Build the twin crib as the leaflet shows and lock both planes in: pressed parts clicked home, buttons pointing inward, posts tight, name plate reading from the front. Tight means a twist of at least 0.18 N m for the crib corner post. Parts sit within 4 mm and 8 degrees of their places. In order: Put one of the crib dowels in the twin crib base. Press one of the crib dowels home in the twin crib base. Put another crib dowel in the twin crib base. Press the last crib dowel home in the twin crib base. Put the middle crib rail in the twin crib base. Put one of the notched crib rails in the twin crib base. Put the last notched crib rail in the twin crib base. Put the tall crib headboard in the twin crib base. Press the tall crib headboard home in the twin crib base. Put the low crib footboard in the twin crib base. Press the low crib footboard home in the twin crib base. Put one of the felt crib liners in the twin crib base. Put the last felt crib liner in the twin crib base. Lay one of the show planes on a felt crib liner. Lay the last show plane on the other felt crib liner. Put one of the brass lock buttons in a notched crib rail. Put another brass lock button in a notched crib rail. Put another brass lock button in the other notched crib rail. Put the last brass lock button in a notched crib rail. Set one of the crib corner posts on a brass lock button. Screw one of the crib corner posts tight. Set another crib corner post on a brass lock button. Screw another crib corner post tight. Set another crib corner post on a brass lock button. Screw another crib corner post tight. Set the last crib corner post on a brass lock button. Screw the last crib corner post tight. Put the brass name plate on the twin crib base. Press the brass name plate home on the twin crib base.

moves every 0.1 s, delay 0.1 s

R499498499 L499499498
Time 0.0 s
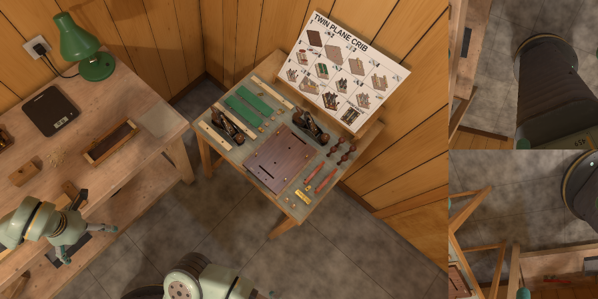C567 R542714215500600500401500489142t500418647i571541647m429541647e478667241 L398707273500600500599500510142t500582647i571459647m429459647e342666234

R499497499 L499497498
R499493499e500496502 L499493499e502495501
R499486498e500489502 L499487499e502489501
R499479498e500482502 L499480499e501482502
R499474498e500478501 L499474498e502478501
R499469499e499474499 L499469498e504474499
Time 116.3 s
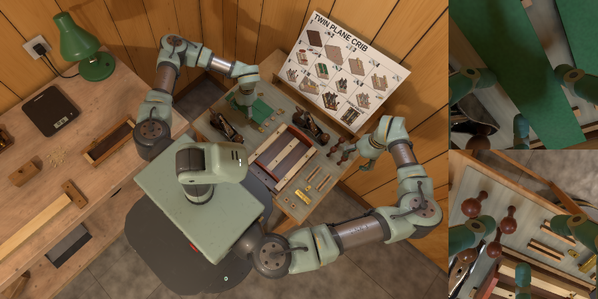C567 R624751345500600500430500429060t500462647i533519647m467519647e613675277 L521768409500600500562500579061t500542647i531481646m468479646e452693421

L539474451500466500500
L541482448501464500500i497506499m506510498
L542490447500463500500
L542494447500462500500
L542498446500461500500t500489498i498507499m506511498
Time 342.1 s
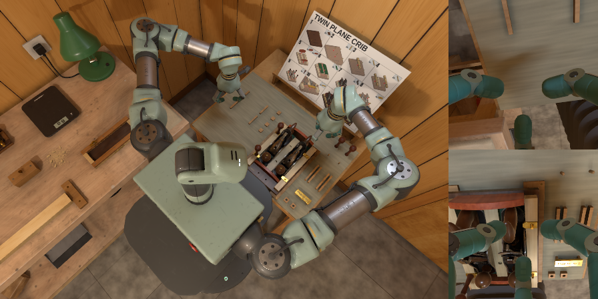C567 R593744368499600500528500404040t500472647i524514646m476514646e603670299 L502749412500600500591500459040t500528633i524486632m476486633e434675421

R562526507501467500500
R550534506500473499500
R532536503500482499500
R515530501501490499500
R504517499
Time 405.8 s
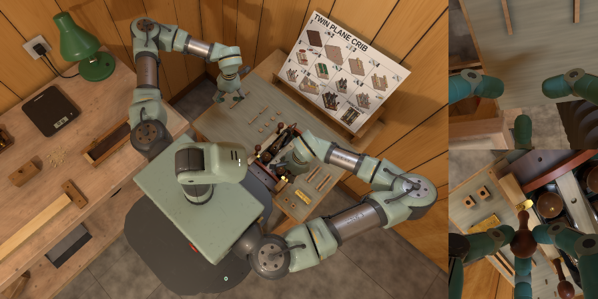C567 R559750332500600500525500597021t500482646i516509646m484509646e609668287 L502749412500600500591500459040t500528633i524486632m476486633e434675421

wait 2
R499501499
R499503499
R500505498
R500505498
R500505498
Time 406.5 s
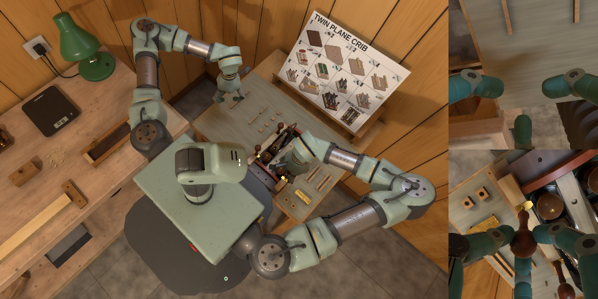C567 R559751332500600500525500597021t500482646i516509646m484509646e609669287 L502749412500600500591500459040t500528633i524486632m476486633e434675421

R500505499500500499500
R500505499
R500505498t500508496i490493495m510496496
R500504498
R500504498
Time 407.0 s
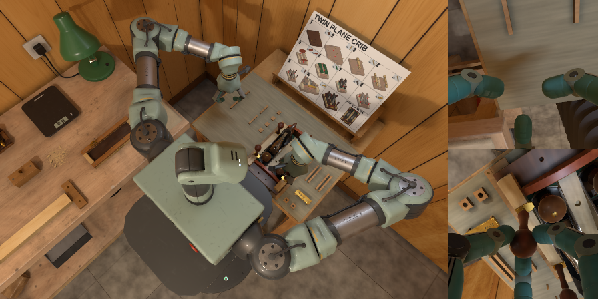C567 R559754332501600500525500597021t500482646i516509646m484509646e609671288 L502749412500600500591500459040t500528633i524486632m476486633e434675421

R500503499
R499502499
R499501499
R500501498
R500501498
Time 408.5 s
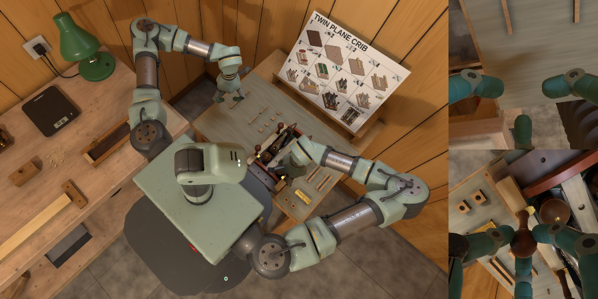C567 R559757331501600500525500597021t500482646i516509646m484509646e609673289 L502749412500600500591500459040t500528633i524486632m476486633e434675421

hold
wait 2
R501500499500504501500
R501500500499522501500
R501500499500543500500
R500500499500558499500
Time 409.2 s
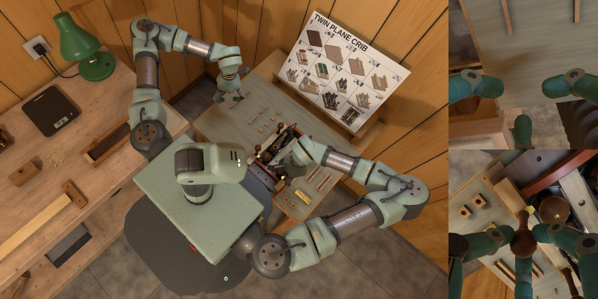C567 R559757331500600500540501592021t500481646i517508646m485509646e609674288 L502749412500600500591500459040t500528633i524486632m476486633e434675421

R500500499500563499500
R501500499500564500500
R501500499500564500500i488497495m508494496
R501500499500564500500
R500500499500563499500
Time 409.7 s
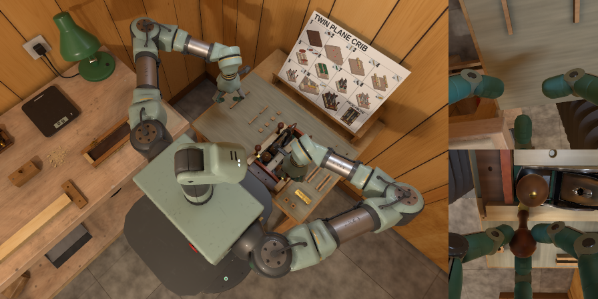C567 R559757331500600500598500518021t500481646i516508646m484509646e610683286 L502749412500600500591500459040t500528633i524486632m476486633e434675421

R500500499500563499500
R500500499500563499500e500525494
R501500499500564500500
R501500498500563500500i490495496
R500500498500563499500
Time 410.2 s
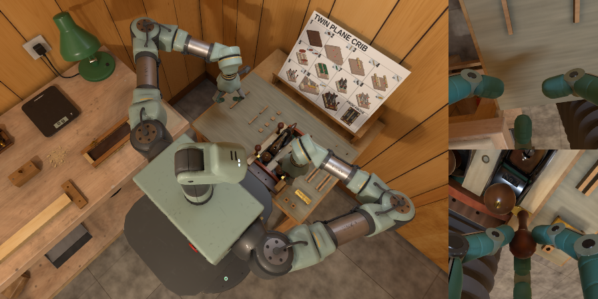C567 R559757332500600499568500427021t500481646i515509646m483509646e610693283 L502749412500600500591500459040t500528633i524486632m476486633e434675421

R500500498500563499500
R500500499500563499500e495527496
R500500499500563499500
R500500499500563499500
R500500498500564499500e496516498
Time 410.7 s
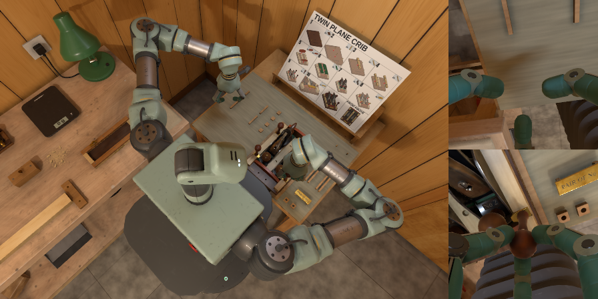C567 R559757332500600500475500403021t500482646i515509646m483509646e608704282 L502749412500600500591500459040t500528633i524486632m476486633e434675421

R500499498500564500500e498507498
R500499499500563500500e500501499
R500500499500563499500e500500500
R500500499500563499500e499502501
R500499499500563499500e499502501
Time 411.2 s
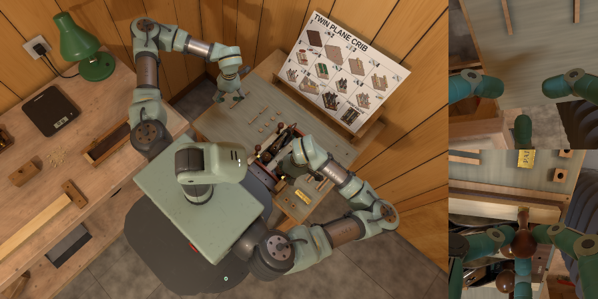C567 R559757332500600500408499460021t500482646i516510646m483509646e607708281 L502749412500600500591500459040t500528633i524486632m476486633e434675421

R500499499500563500500e500502499
R500499499500563500500e500501499
R500500499500559499500
R500499499500541499500
hold
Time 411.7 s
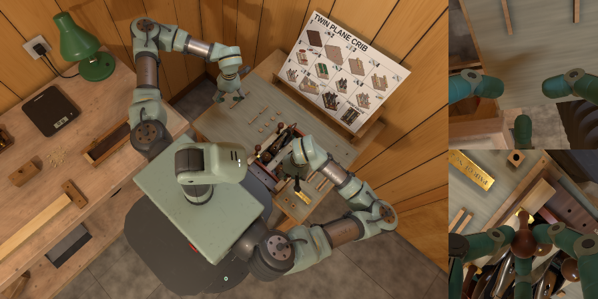C567 R559757331500600500421500561021t500482646i516509647m484509646e607709281 L502749412500600500591500459040t500528633i524486632m476486633e434675421

R500499499500505500500
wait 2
Rt500504499i494497498m505497498
Rt500501500i499500500m501500500
Rt500499500i501501500m499501500
Rt500497500i502502500m497501500
Ri502501500m497501500
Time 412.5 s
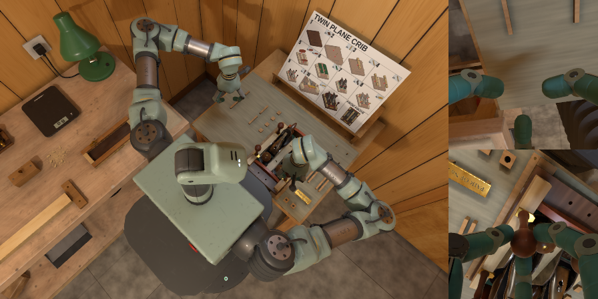C567 R559757332500600500427500568024t500480646i518510647m483510646e606711281 L502749412500600500591500459040t500528633i524486632m476486633e434675421

Rm498501500
hold
Ri502501500
Rt500499500m499501500
R500500499t500498500
R500500499500488500500
R500500499500466500500
R500498498500446500500
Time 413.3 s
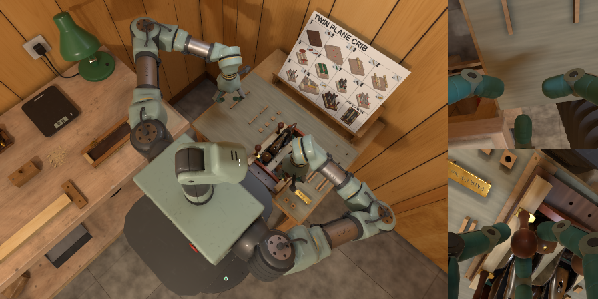C567 R559758332500600499425500566031t500477646i521512647m480512646e606711281 L502749412500600500591500459040t500528633i524486632m476486633e434675421

R500498499501437501500
R500498498500435501500
R500499499500435501500
R500499499500435500500
R500499499501435501500
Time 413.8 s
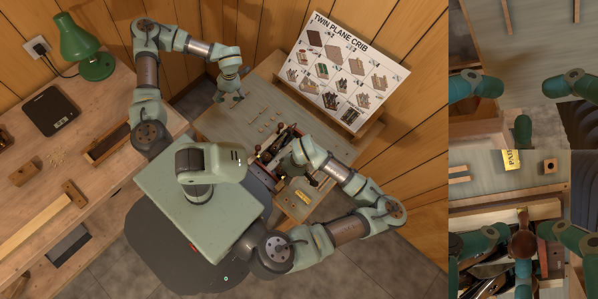C567 R559758332500600499402500478031t500476646i521512647m480512646e609700282 L502749412500600500591500459040t500528633i524486632m476486633e434675421

R500498499501435501500
R500498498500435501500
R500499498500435500500
R500499498500435500500
R499499499500435500500
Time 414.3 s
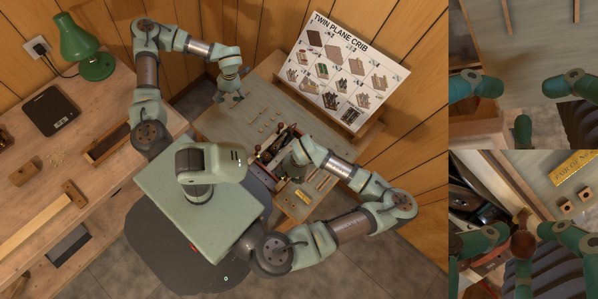C567 R559758332500600499469499405031t500476646i521512647m480512646e610689284 L502749412500600500591500459040t500528633i524486632m476486633e434675421

R499498499500435501500
R499499499500435501500
R500499499501435501500
R500499499501435501500
R500498499500435500500
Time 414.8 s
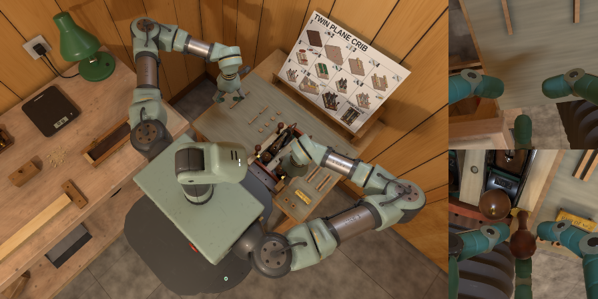C567 R559758332500600499566500425031t500476646i521512647m480512646e610679287 L502749412500600500591500459040t500528633i524486632m476486633e434675421

R500498499500435500500
R500499499500435500500
R500499498500435501500
R500499498500435501500
R500499499500435501500
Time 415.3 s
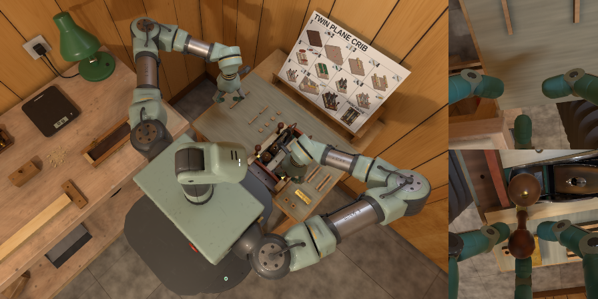C567 R559758332500600500598500519031t500476646i521512647m480512646e608670290 L502749412500600500591500459040t500528633i524486632m476486633e434675421

R500499499500435500500e492478510
R499499499500435500500
R499498499501435500500
R499499498500435501500
R500499498500435500500
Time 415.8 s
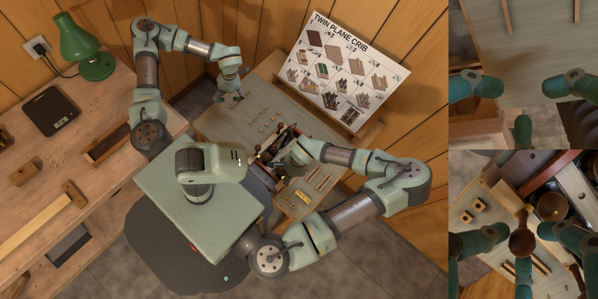C567 R559758332500600500534500594031t500476646i521512647m480512646e604660294 L502749412500600500591500459040t500528633i524486632m476486633e434675421

R500499498500447500500
R500498499500469500500
hold
R500499499500498500500
hold
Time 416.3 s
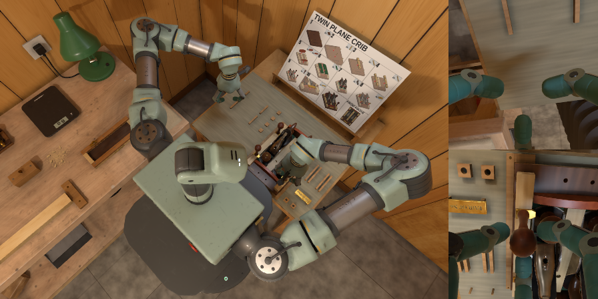C567 R559758332500600500466500594031t500476646i521512647m480512646e601654297 L502749412500600500591500459040t500528633i524486632m476486633e434675421

hold
Rt500508500i492495499m507496500
Rt500511500i489494499m510494500
Rt500504500i496498499m503498500
Rt500502498i495497497m502498498
Rt500505496i491494494m506496495
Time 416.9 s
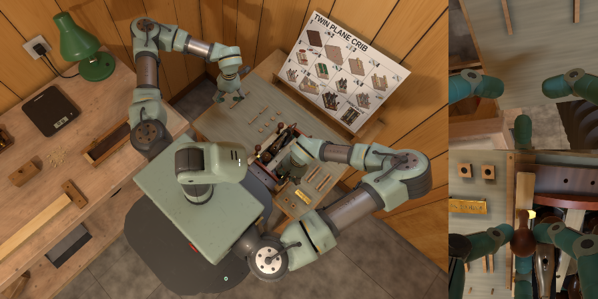C567 R559757332500600500466500594022t500481648i517510648m484509648e601654297 L502749412500600500591500459040t500528633i524486632m476486633e434675421

Rt500504497i493495496m505497496
R500499499500512500500
R500498498500534500500m504498498
R500498498500554500500
R500498498500564500500t500505498
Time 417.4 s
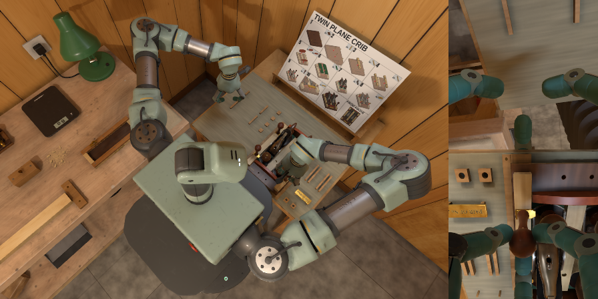C567 R559758332500600499481501598022t500480646i517509646m485509645e602656296 L502749412500600500591500459040t500528633i524486632m476486633e434675421

R500499498500565500500
R500499498500565500500t500506498i492496496m505496498
R500498499500565499500t500507497i491495495m506495497
R500498499500566499500i490495495
R500499499500566499500
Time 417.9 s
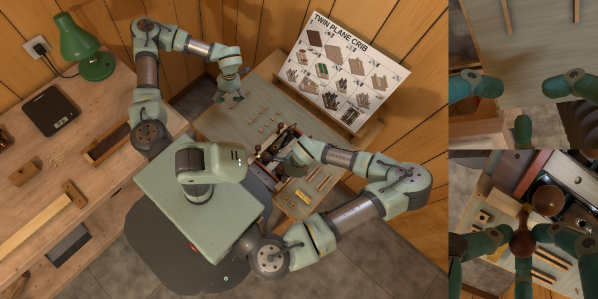C567 R559758331500600499574501567021t500480646i517509646m485509646e606665292 L502749412500600500591500459040t500528633i524486632m476486633e434675421

R500498499501565500500
R500498499501565500500
R500498499501565500500
R500499499500565499500
R500499499500565499500
